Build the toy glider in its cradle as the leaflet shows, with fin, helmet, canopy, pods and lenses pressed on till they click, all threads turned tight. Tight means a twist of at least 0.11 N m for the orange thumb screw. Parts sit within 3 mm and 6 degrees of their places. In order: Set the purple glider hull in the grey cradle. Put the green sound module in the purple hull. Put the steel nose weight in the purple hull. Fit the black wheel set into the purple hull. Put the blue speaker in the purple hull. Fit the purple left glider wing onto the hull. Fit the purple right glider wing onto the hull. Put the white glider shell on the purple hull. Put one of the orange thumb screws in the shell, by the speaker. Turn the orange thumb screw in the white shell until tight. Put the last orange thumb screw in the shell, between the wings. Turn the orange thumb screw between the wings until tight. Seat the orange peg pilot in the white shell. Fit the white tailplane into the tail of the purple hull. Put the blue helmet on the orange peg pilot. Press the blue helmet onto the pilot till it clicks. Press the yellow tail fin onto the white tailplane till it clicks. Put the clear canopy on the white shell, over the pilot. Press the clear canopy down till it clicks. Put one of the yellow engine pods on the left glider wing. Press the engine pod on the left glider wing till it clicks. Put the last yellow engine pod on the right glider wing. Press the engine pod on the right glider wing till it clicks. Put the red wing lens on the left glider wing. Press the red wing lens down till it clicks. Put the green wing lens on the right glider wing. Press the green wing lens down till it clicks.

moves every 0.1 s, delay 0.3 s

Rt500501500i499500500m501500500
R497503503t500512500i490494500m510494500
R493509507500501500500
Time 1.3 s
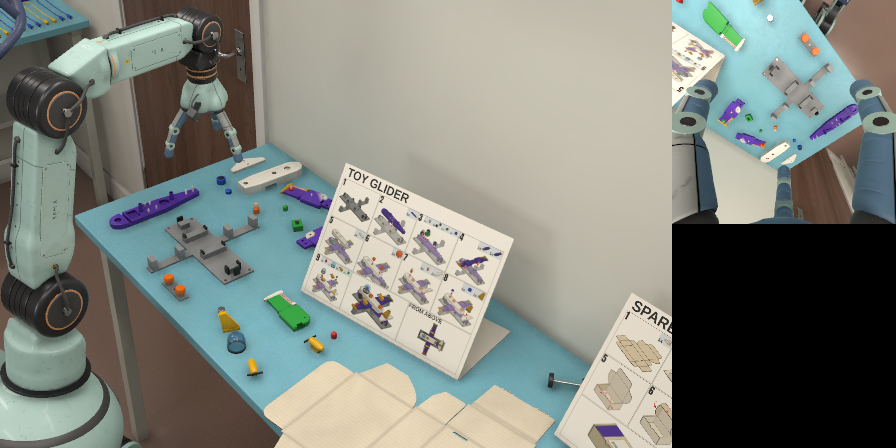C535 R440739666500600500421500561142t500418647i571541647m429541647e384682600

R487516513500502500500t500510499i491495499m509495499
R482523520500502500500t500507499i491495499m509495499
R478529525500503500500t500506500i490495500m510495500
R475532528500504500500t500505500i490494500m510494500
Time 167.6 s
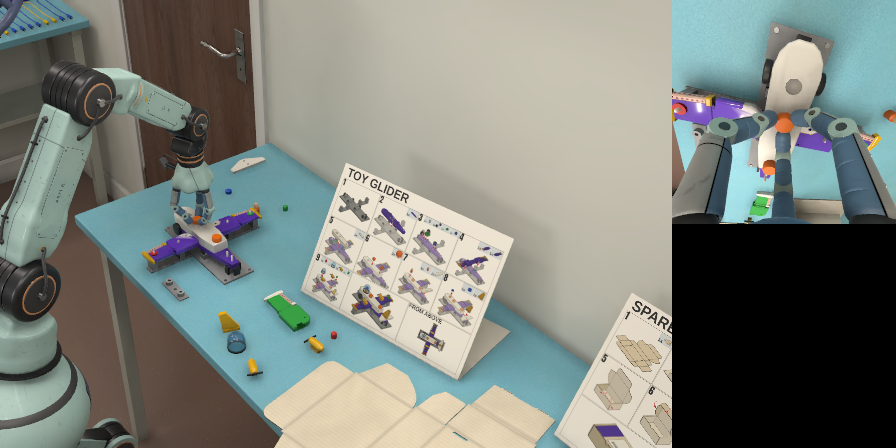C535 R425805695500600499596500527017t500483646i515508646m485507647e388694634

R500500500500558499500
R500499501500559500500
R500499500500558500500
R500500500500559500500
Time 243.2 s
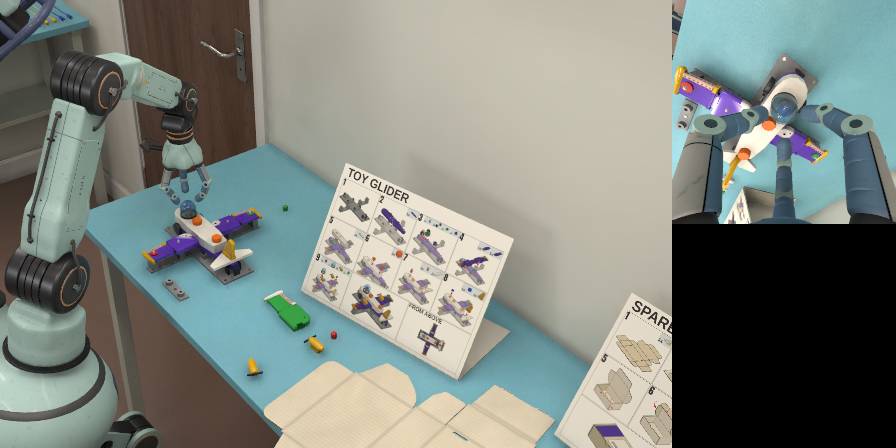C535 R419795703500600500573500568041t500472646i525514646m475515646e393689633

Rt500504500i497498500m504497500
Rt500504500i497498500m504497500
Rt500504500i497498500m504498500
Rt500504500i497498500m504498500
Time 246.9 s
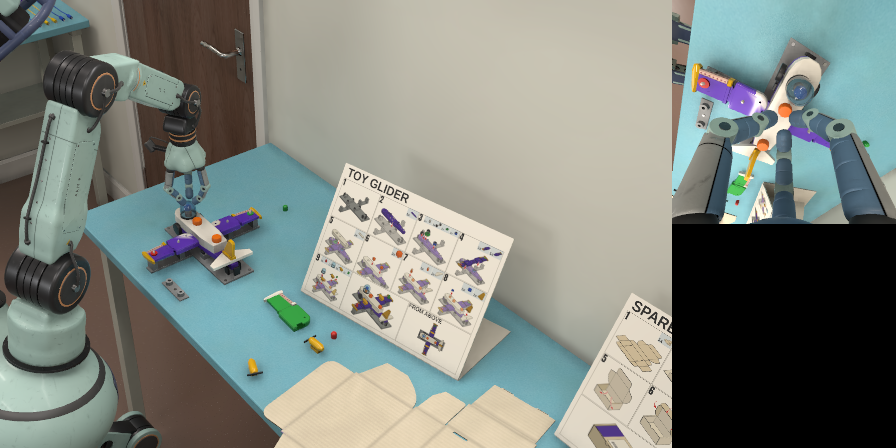C535 R422792696500600500581500559015t500483646i513507646m487508646e392686626

R522509445499529500500
R522510444499529499500
R522510444499528499500
R523509444499529500500
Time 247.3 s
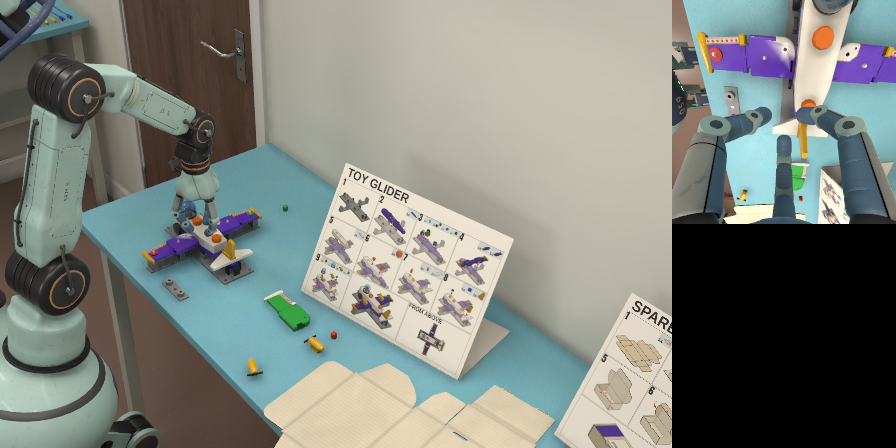C535 R433796669499600501599500514032t500476647i521512647m479512647e388683615

R523509443499529500500
R522510444499529499500
R522510444499529499500
R523510444499529500500
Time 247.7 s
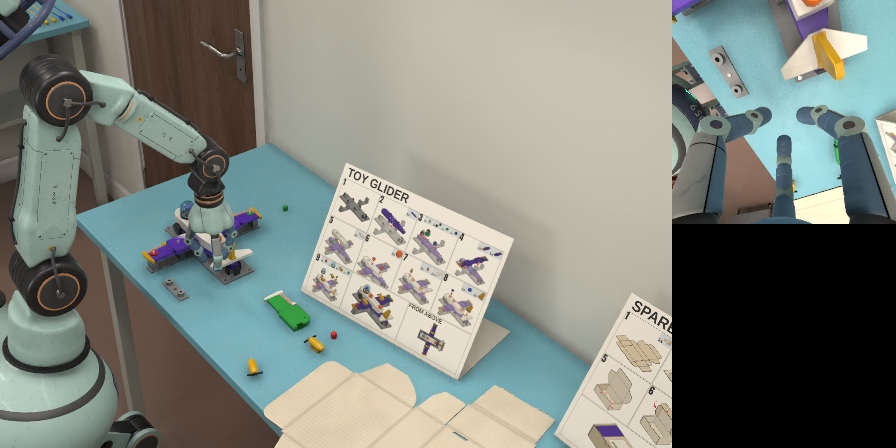C535 R442800645499600501595501470032t500476647i521512647m479512647e386681611

R523510443498529500500
R523510443498529500500
R522510446499528500500
R521511450499525499500
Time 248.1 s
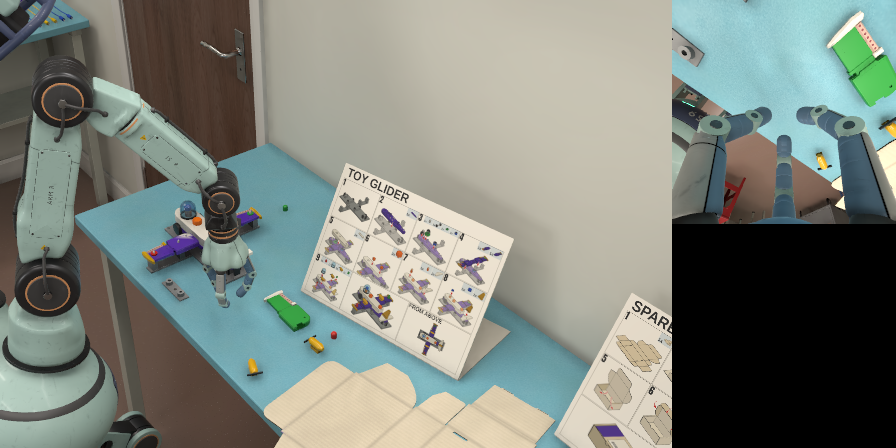C535 R452804620500600501574501432032t500476647i521512647m479512647e389682611

R517512460499520499500
R511512473499514500500
R506508487499507500500
R503504495
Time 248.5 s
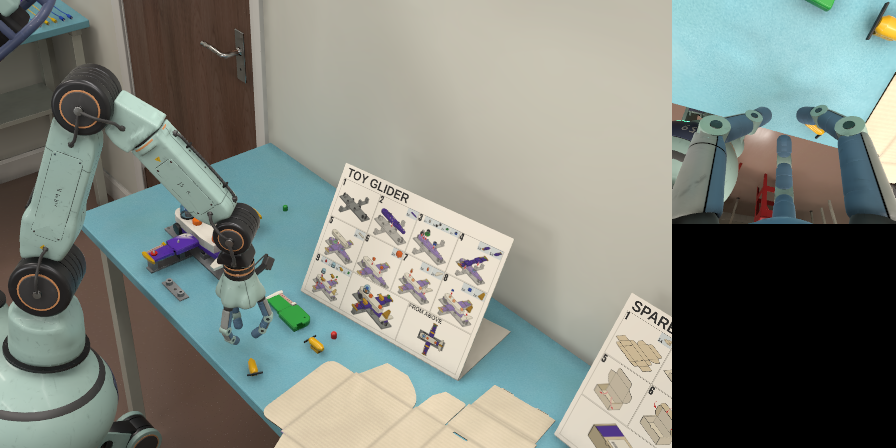C535 R461808597500600501540501408032t500476647i521512647m479512647e400685608

hold
R500500500499500500500
hold
hold
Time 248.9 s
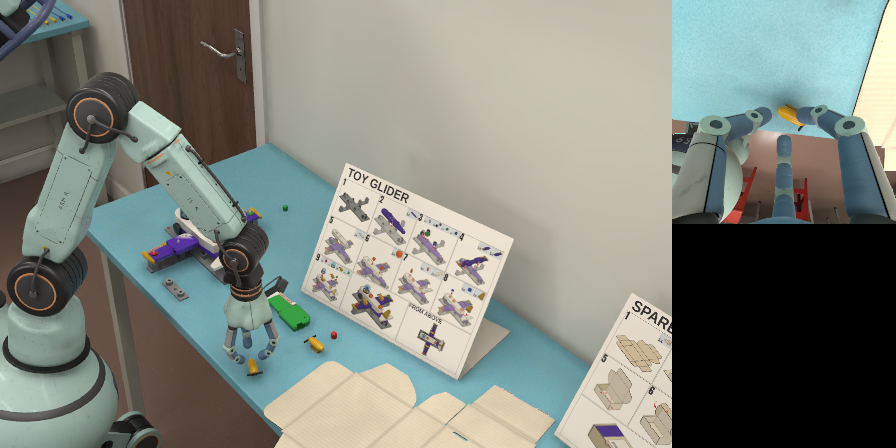C535 R464812589500600501527501404032t500476647i521512647m479512647e406687606

R500507501
R501513502500501500500
R501515501
R500513500
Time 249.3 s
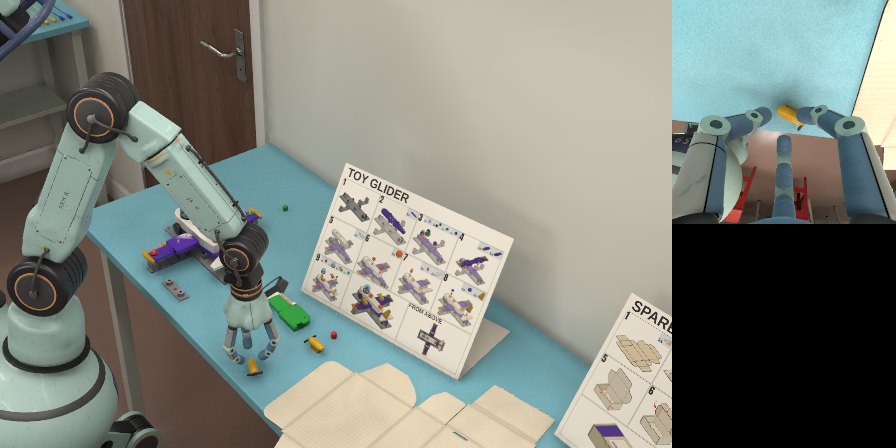C535 R464812589500600500527500404032t500476647i521512647m479512647e406687606

R499508500
hold
R500500500
Rt500505500i496497500m505497500
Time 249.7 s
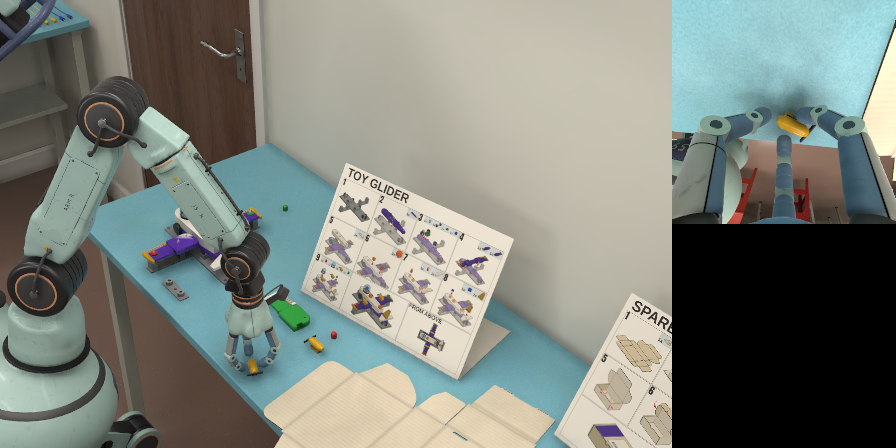C535 R464818590500600500526500403032t500476647i521512647m479512647e410689606

hold
Rt500505500i495497500m505497500
Rt500505500i495497500m505497500
Rt500505500i495497500m505497500
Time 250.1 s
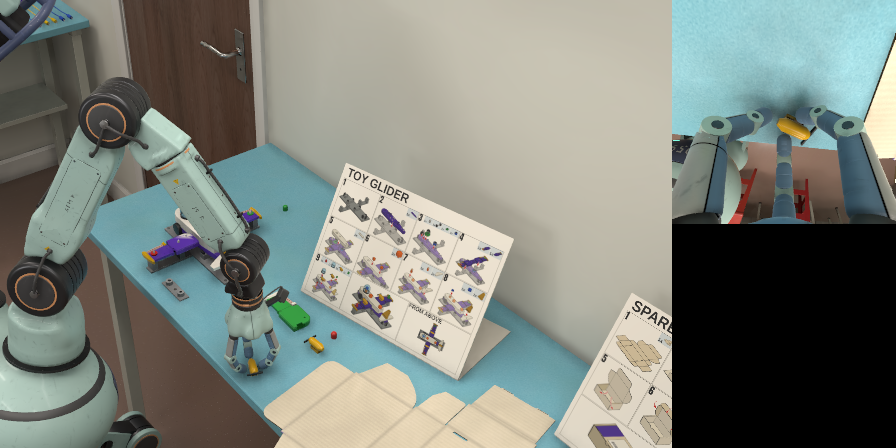C535 R464818590500600500526500403030t500477647i520512647m480512647e411689606

Rt500505500i495497500m505497500
Rt500501500i498499499m502499499
Rt500504498i493497496m507496496
Rt500508496i488494493m513493493
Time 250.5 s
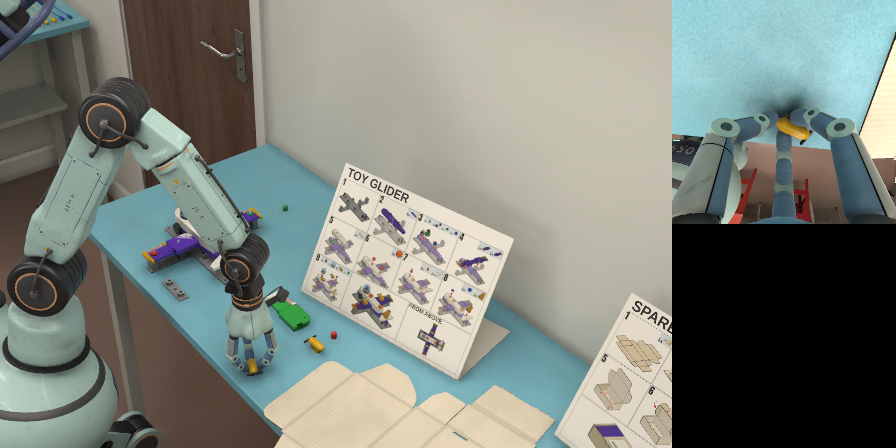C535 R464818590500600500526500403016t500485647i515508648m486508648e411689606

Rt500511494i485492491m516492491
hold
hold
hold
R499492503500497500500
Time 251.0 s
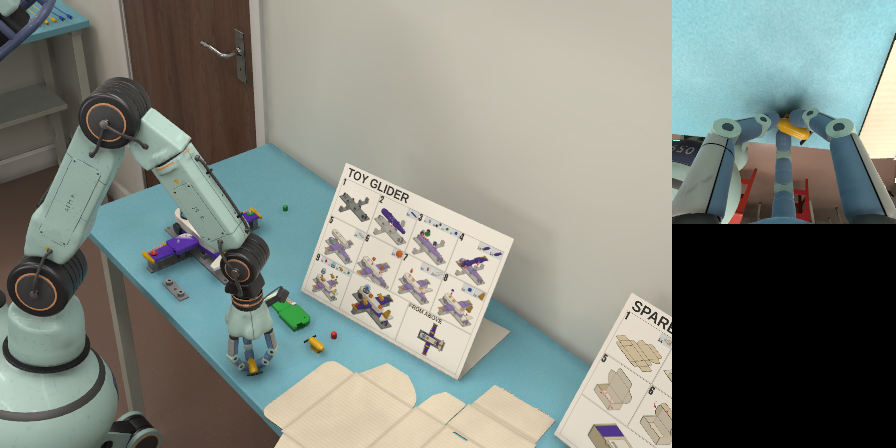C535 R464818590500600500526500403014t500486647i514507647m487507647e411689606

R496485508500491500500
R490483519500478500500
R484484531500464500500
R479488539500455500500
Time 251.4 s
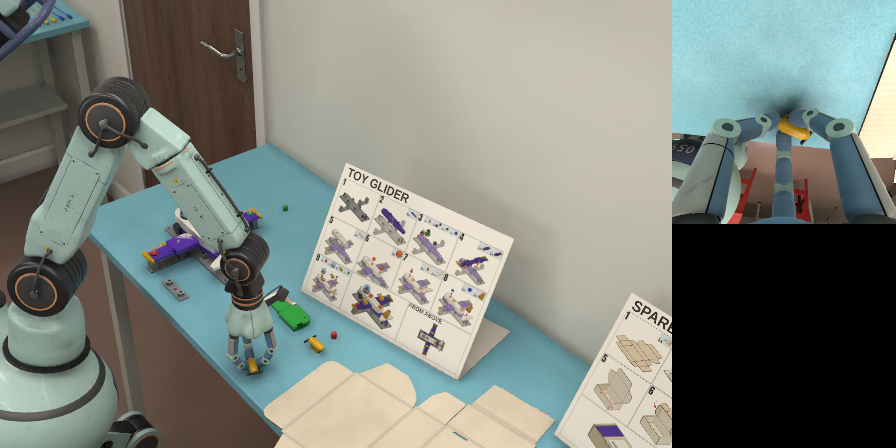C535 R464817590500600500528500404013t500486646i514507646m487507647e410689606

R477492543501451500500
R477493545501449501500
R477494544500449501500
R477494544500449501500
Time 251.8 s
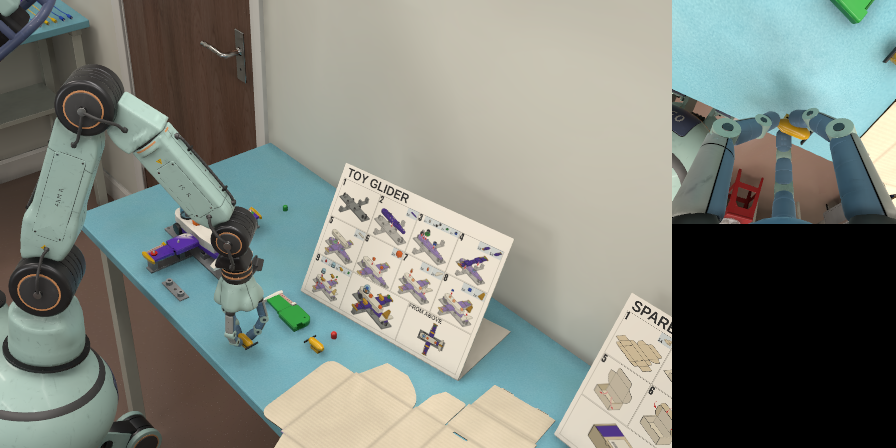C535 R457810602501600499570499428013t500486646i514507646m487507647e398684610

R477494545501449501500
R476494545501449501500
R476494545501449501500
R476494545501449501500
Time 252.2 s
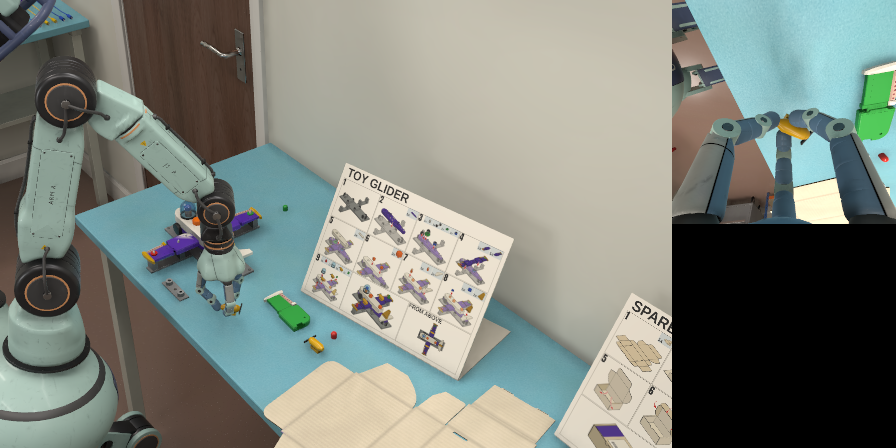C535 R447808622501600499600499498013t500486646i514507646m487507647e389682611

R477494545501449501500i485494492
R477494545501448501500
R477495545501449501500
R476495546501449501500
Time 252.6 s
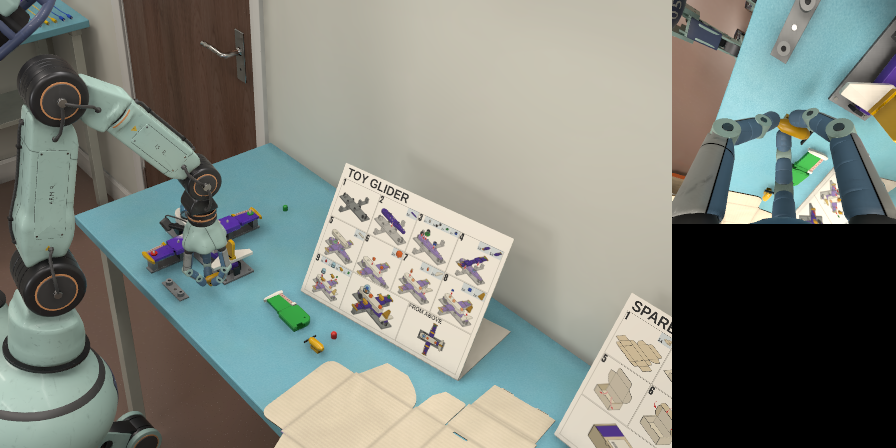C535 R437805641501600499573500568013t500486646i514507646m487507647e384681610

R477495544501450501500
R478496541501453501500
R481498537501458501500
R487502526500471501500t500508496m516494491
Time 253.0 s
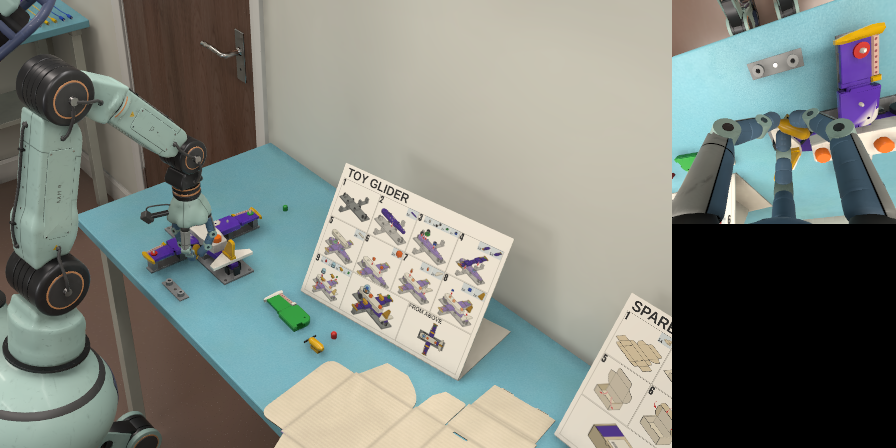C535 R427802660501600499505500600013t500487645i513507646m487507647e385681612

R492505516500482500500
R496504507501491500500
hold
R500500500
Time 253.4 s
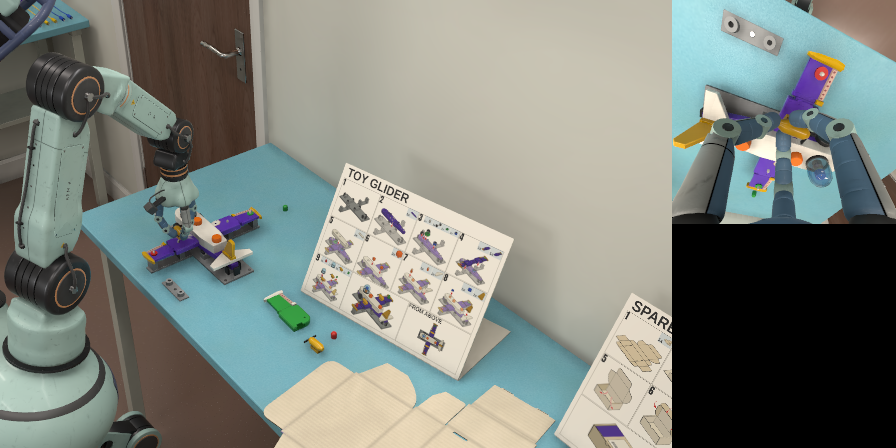C535 R419801675500600500450500586013t500487645i513507646m487507647e388683618

R500500500
R500501500501500501500
R501505498505500502500
R502509497508500503500
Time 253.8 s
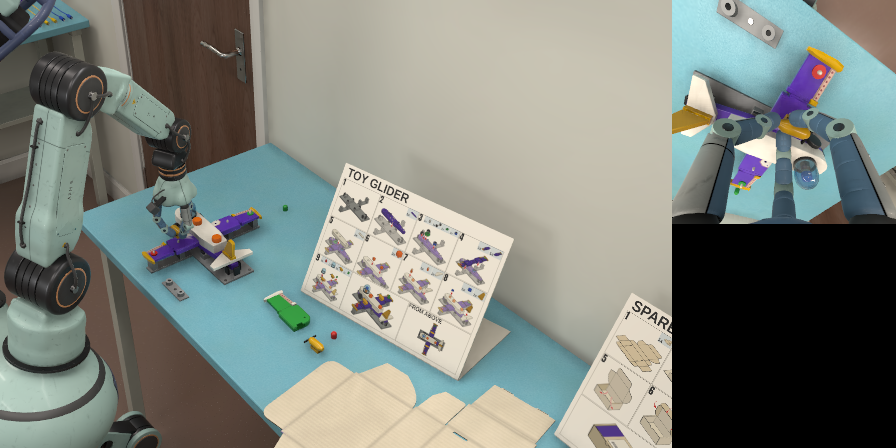C535 R418802678500600500440500580013t500487645i514507646m487507647e389683619

R502508498506500502500
R501506499
R500505500m517495491
R500505500
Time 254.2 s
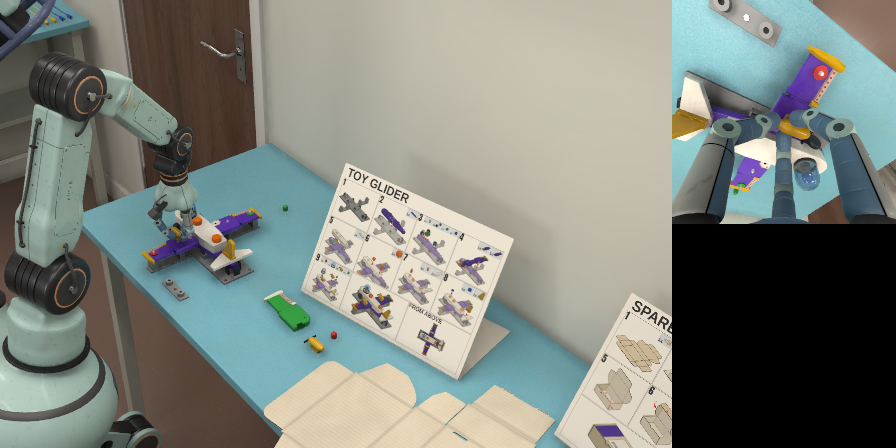C535 R418805677497600507440493580013t500487645i514507646m487507647e389683618

hold
hold
Rt500505498i488496495m513496494
Rt500502499i496499498m504499498
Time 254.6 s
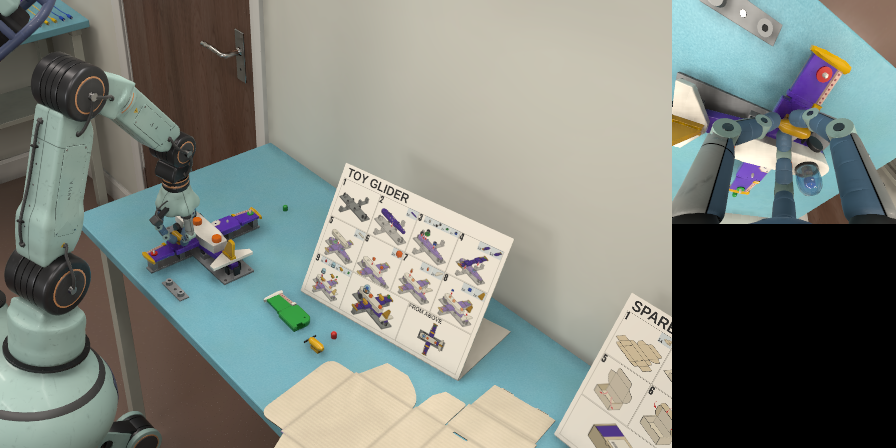C535 R419807677497600509440491580013t500487645i514507646m487507647e390684619

Rt500499500i501500500m499500500
Rt500497500i503501500m498501500
Rt500495500i504502500m496502500
Rt500493501i505504500m495504500
Ri503503500m496503500
hold
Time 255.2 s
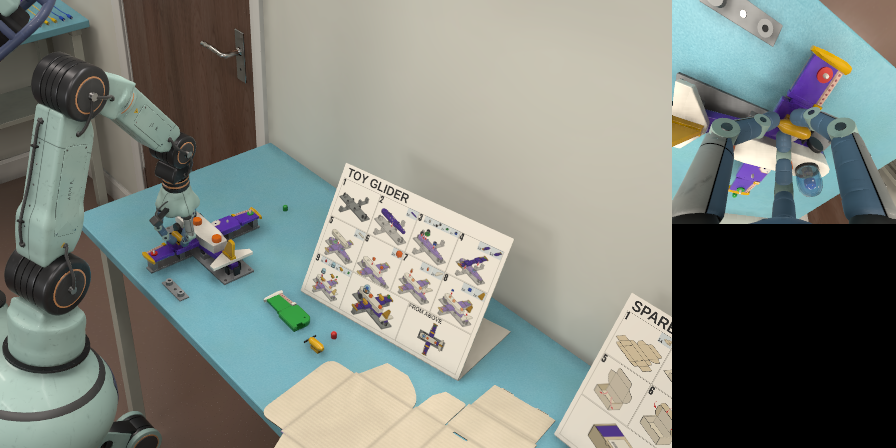C535 R419807677497600509440491580016t500486646i516508647m485508647e390684619

hold
R500494500t500499500
R500489500i499500500
R500487500
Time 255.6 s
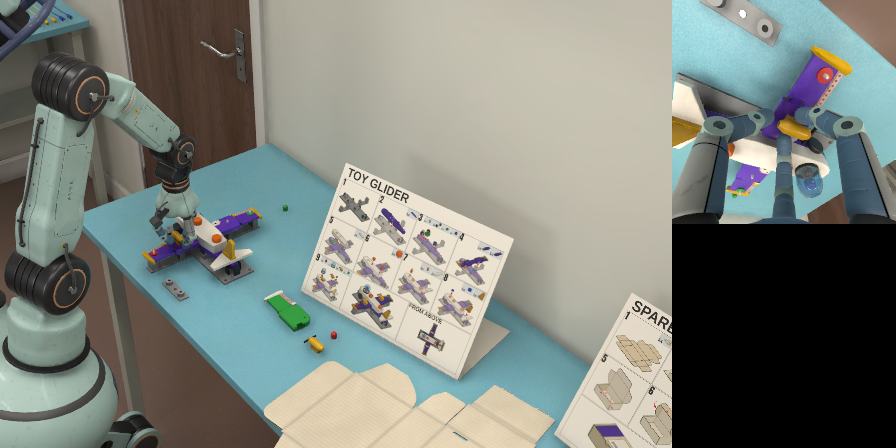C535 R418807677497600509440491580027t500479646i519511647m481511647e390684619

R500488501500503500500t500505500i496498500m505497500
R499493502498521501500
R497498502496541502500t500505500i496497500m505497500
R497500503495551502500t500505500i496497500m505497499
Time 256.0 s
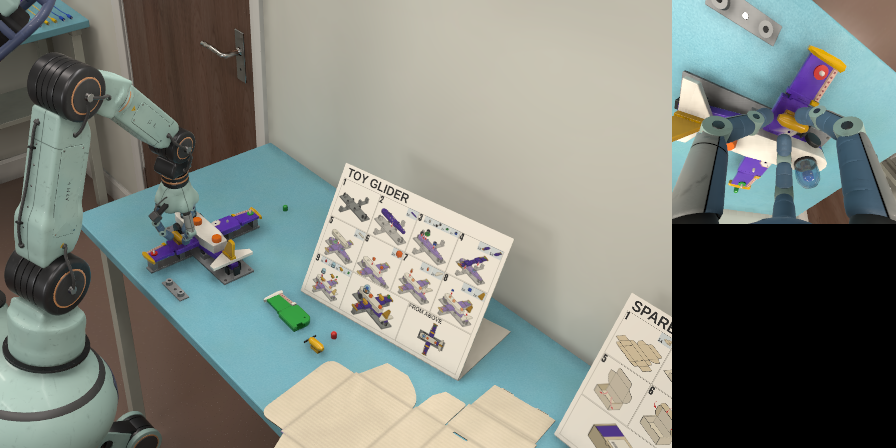C535 R418804677497600509440491580028t500478646i519511647m481511647e388683617

R497500503495552501500t500505500i496497500m505497500
R497500502496551500500t500505500i495498500m505497500
R497499502497551499500t500505500i495498500m504497500
R496499502498552500500t500505500i495498500m505497500
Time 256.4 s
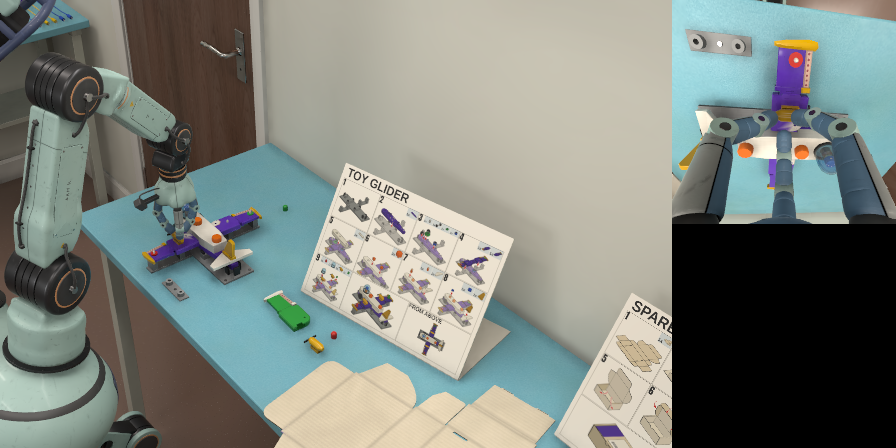C535 R418802678498600505487495599016t500484646i515508647m486508647e388683617

R497500502499549500500t500505500i495497500m505497500
R499500502500530500500t500505500i495497500m505497500
R500500501500511500500t500501500i498499499m502499499
Rt500505498i494496497m507496496
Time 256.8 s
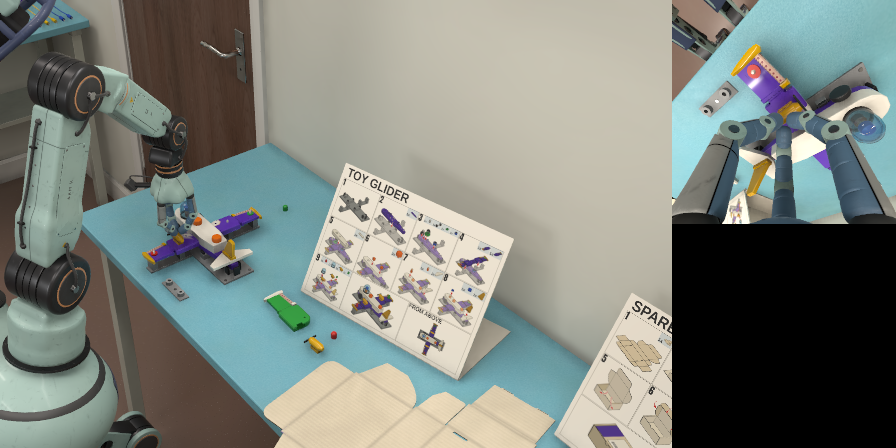C535 R416801679500600500560500580004t500491647i509506647m492505647e388683618

Rt500506497i494496496m508495496
Ri494496497
R499501500500499500500
R499503499m507496496
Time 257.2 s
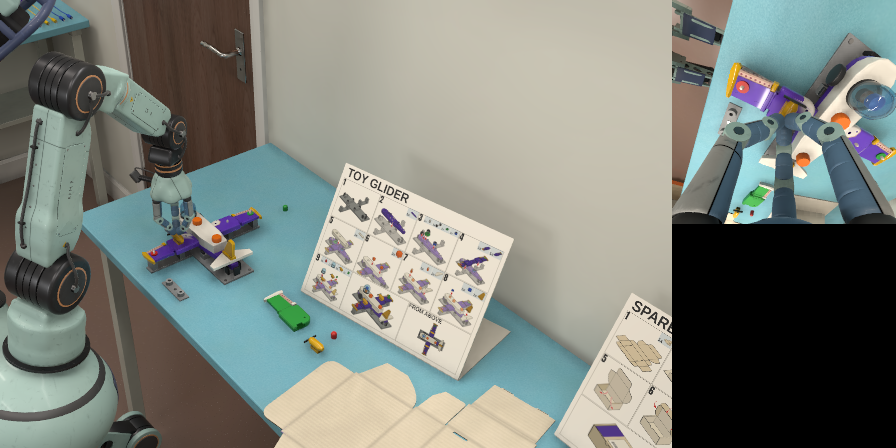C535 R416801679500600500580500560000t500493647i507504647m494504648e388683619

R499506500
R500508500
R500510500t500504498m506497497
R500514500
R500517500m506498497
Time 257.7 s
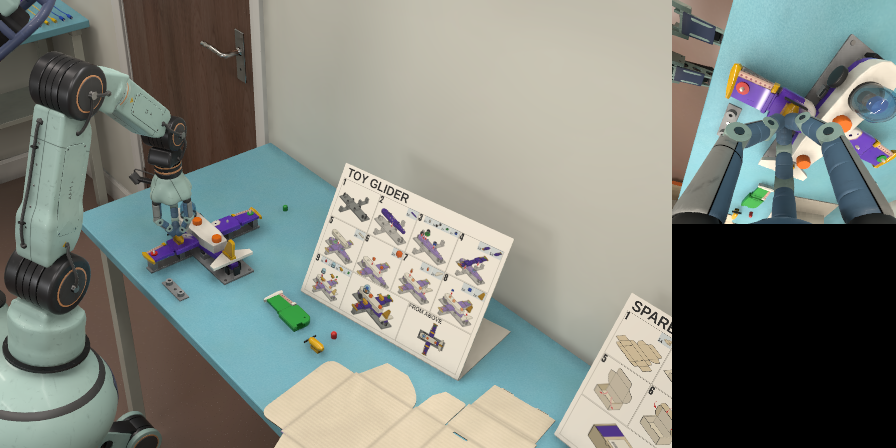C535 R416803679500600500579500561000t500493647i507504647m494503648e389683619

R499519499t500505497
R499519499t500505497
Ri495499499m506500499
Ri495500499
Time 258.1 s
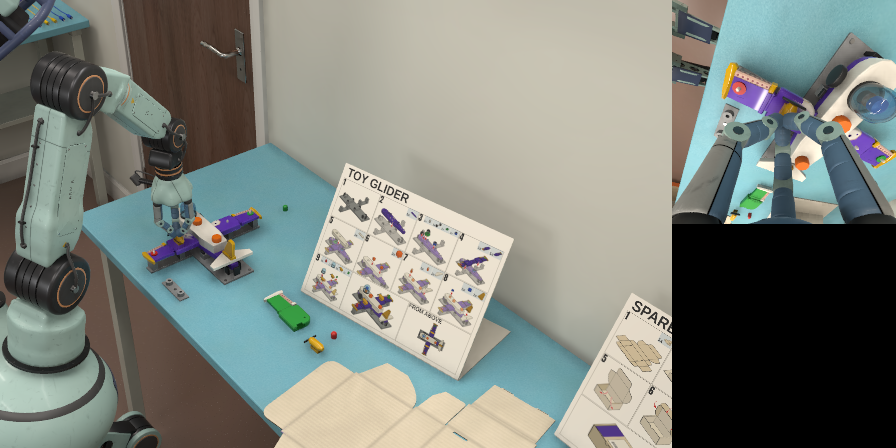C535 R416803679501600501579499561000t500492648i507502646m494502646e389684620

Rm506501499
R498516498
R498506499t500505497
R499495499t500504498m505501499
R500491499t500500498i498500499m502502499
R500490499t500494500i504503500m496504500
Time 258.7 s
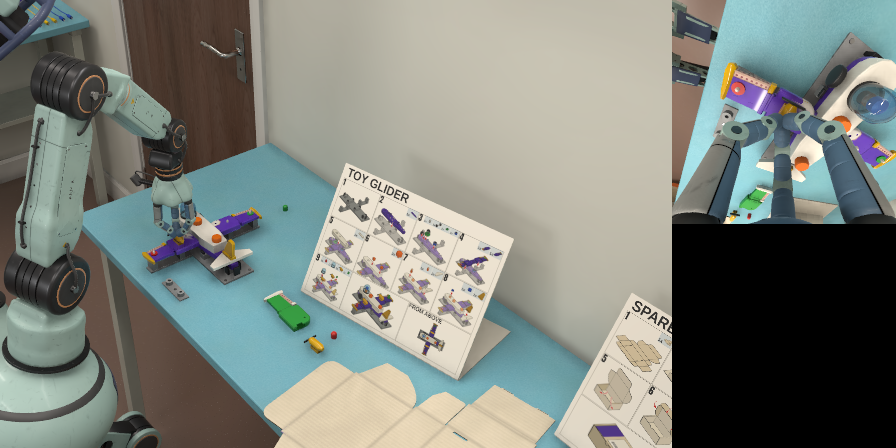C535 R416803679501600501579499561000t500492647i507502645m493502645e389684620

R503488497t500490500i507505500m492506500
R508486493500501500500m492506501
R519488482500503500500t500496500m495503500
R531493471500505500500t500494500i507504500m493503500
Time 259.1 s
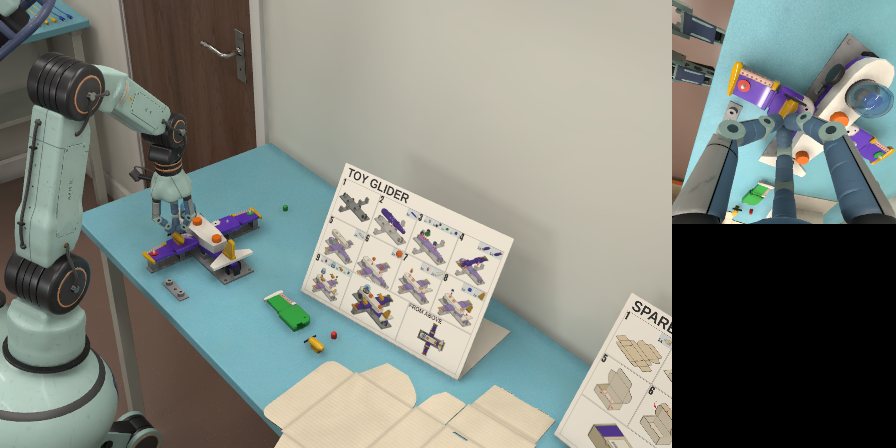C535 R416800679500600500579500561005t500489646i508505646m492506646e388683618

R538500464500507500500t500492500i508504500m492504500
R541505461500507500500
R543507460500507500500m496502500
R543507459499508500500m499500500
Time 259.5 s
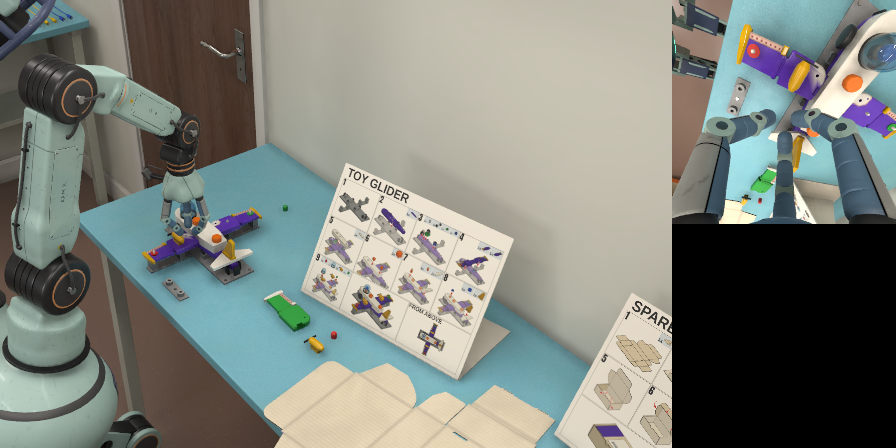C535 R426796669500600500583500556023t500480646i516510646m483511646e386682613

R542507460499508499500
R543507459499507499500t500501500m500499500
R543507459499507499500
R543508459499507499500
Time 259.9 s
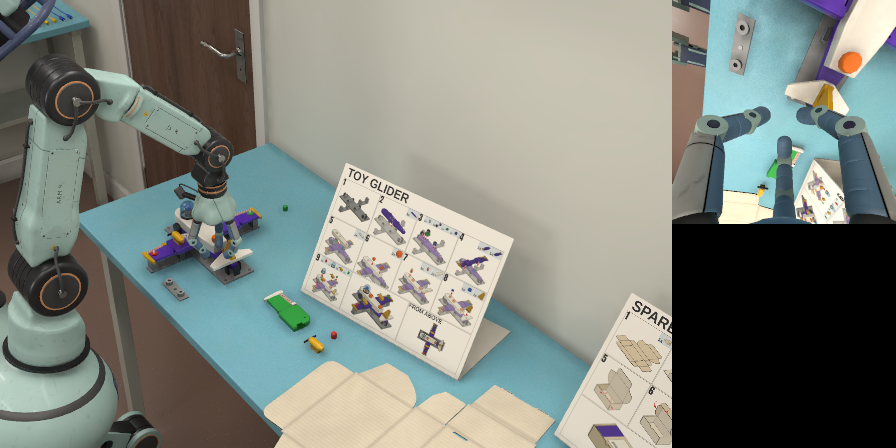C535 R444798652499600501588500547034t500475646i521512646m478513646e388682613

R543508459499508499500
R543507459499508499500
R542507460499507499500
R543508460499507499500
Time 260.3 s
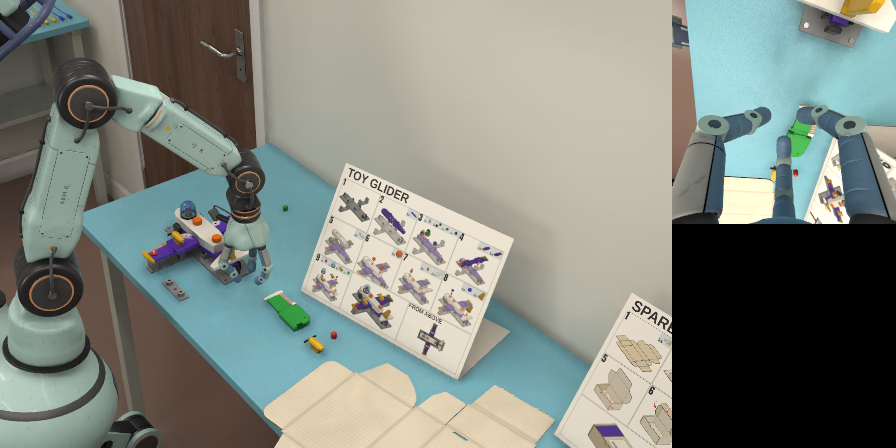C535 R463801634499600501593500537033t500476646i521512646m478512646e396685615

R542508460499507500500
R541508461499507499500
R538510464500507499500
R532513469500506499500
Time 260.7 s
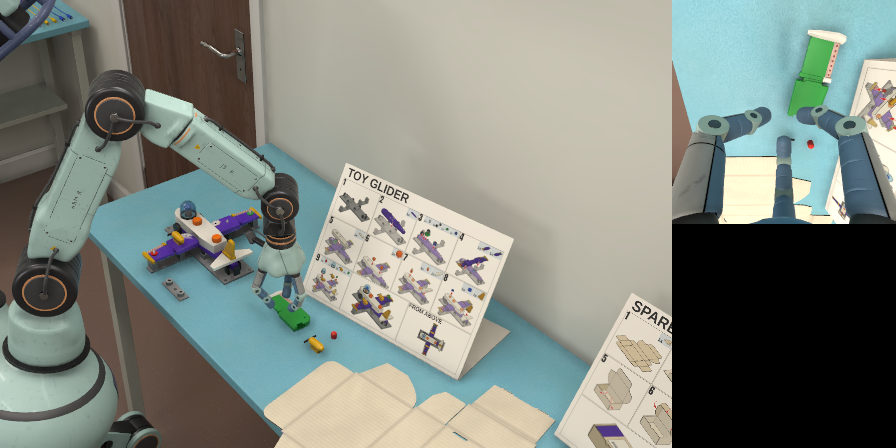C535 R481804617500600500596500526033t500476646i521512646m478512646e410690613

R522515479499504499500
R511514490
R504509497
hold
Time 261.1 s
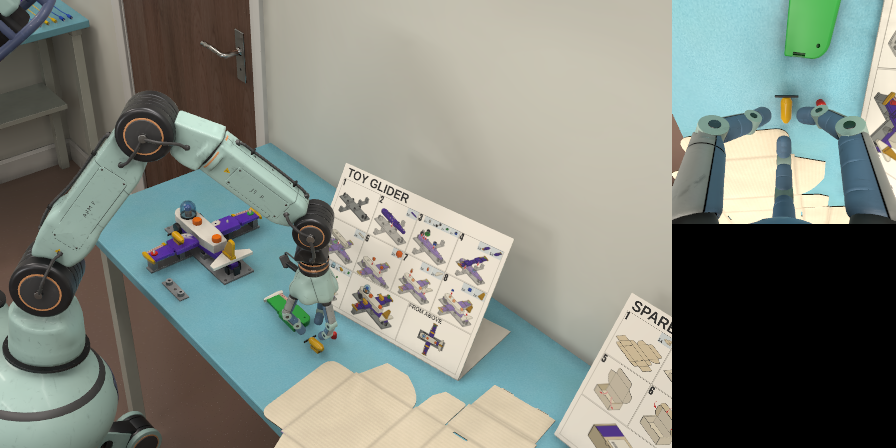C535 R495808603500600501598500518033t500476646i521512646m478512646e424697608

R500500500500500500500
hold
hold
R500507501
R500513501
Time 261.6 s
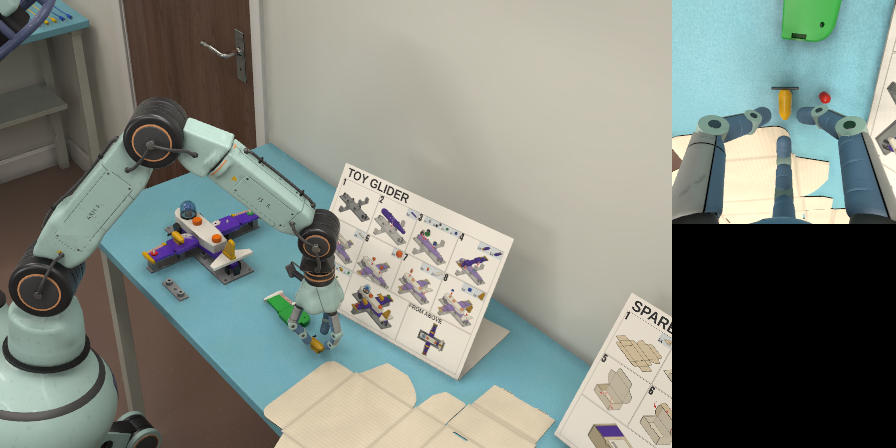C535 R498812600500600500599500516033t500476646i521512646m478512646e427700607

R500515500
R500513500
R500507500
R500502500
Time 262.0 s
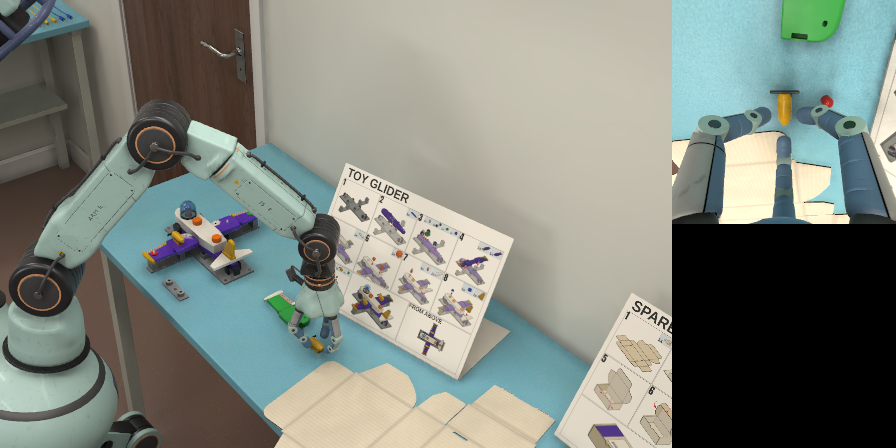C535 R498815600500600500599500516033t500476646i521512646m478512646e429701607

hold
Rt500504500i496498500m504498500
hold
Rt500504500i496497500m504498500
Rt500504500i496497500m504498500
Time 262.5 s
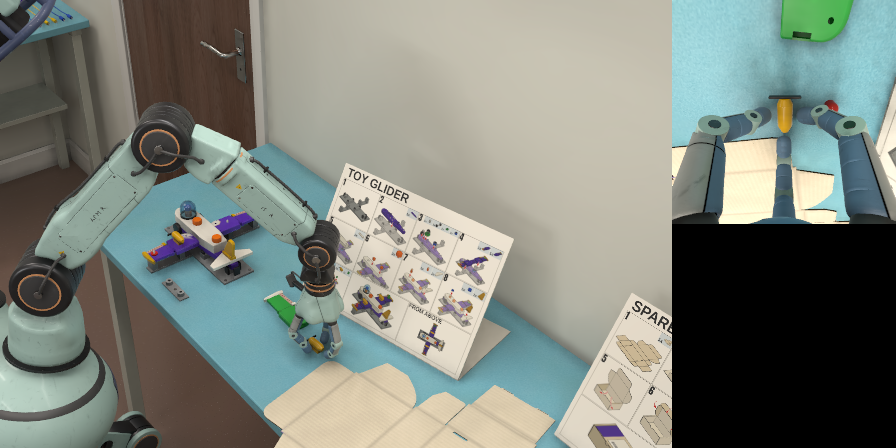C535 R498818600500600500599500516033t500476646i521512646m479512646e430702607

Rt500504500i496497500m504498500
Rt500504500i496498500m504497500
Rt500504500i495498500m504497500
Rt500499500i500500499m504497500
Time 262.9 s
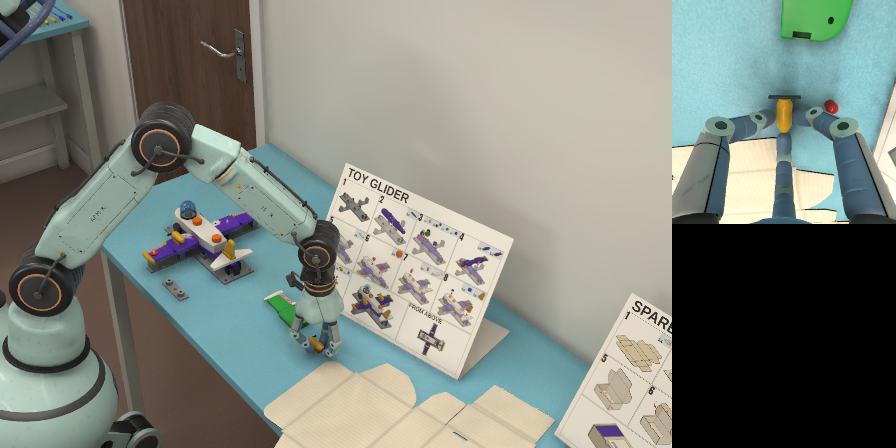C535 R498818600500600500599500516023t500481646i516509647m483510647e430702607

Rt500501500i498498499m501499500
Rt500505498i493495497m506497497
Rt500510496i488493494m510495494
Rt500509496i490493495m509495495
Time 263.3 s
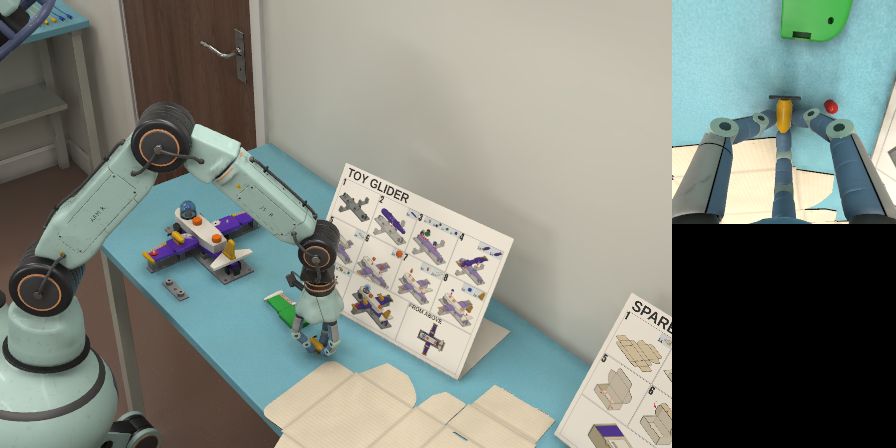C535 R498818600500600500599500516017t500482647i514509647m487507647e430702607

hold
hold
R499493504
R497485509
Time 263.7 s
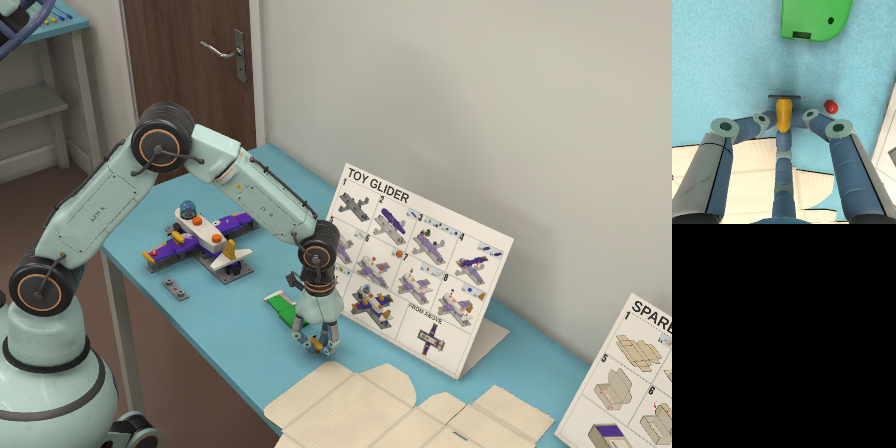C535 R498818600500600500599500516014t500484646i513508647m488507646e430702607

R493482522
R488484536
R484488547
R482492551
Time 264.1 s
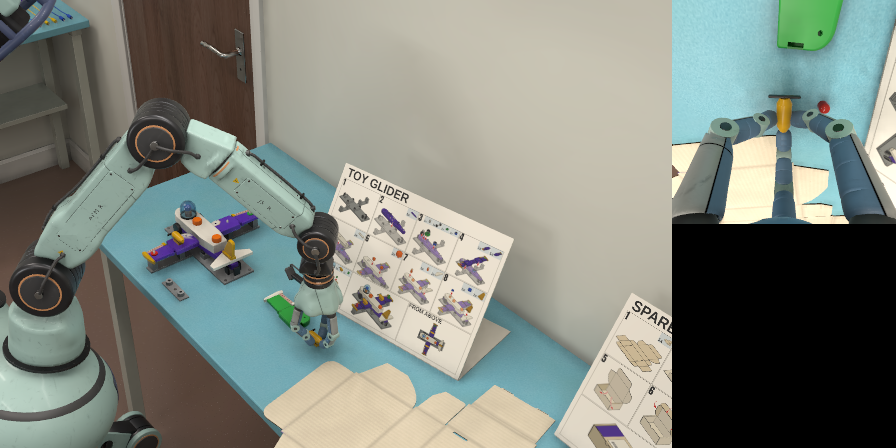C535 R497814603500600500599500516014t500484646i513508647m488507646e428701608

R482494553
R482494553t500509496i490492494m509495495
R480494554i489491493
R478494553501501500500t500510495i488491493m510494494
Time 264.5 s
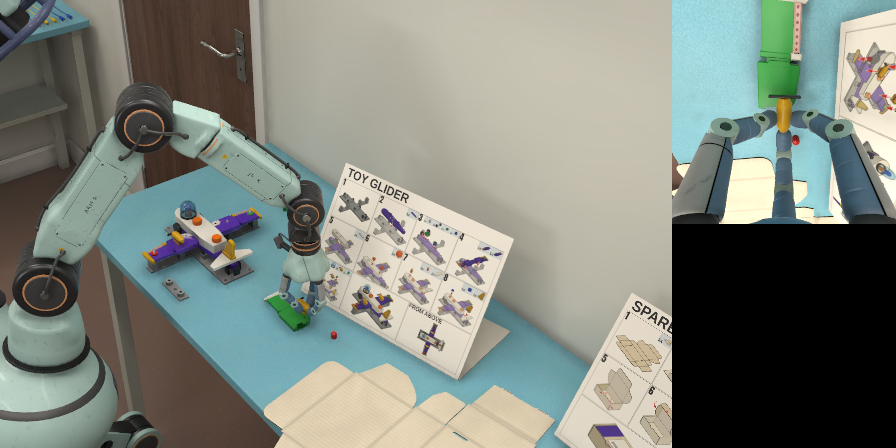C535 R490809624500600500599500516014t500484646i513508647m488507646e421696615

R476495550t500511494i487491492m511493493
R473494550m511493494
R470494549t500511495i487490492
R468494547
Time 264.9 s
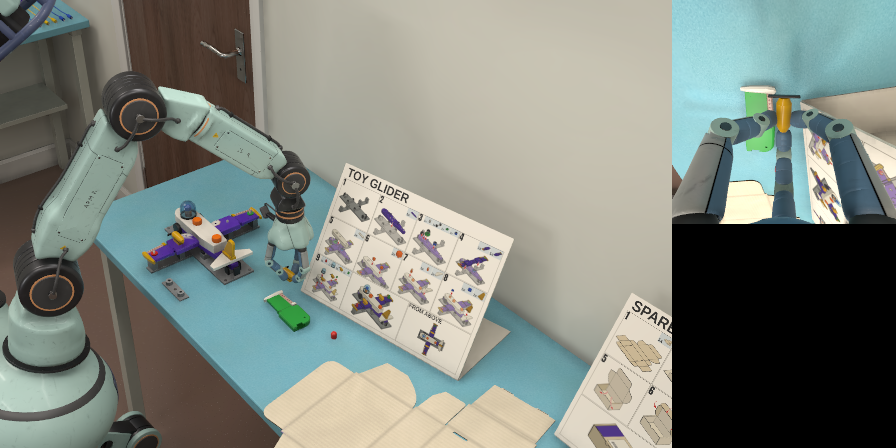C535 R481807647501600500599499516013t500484646i513508647m488507646e415695622

R466494545
R465494544
R464494544
R465495543
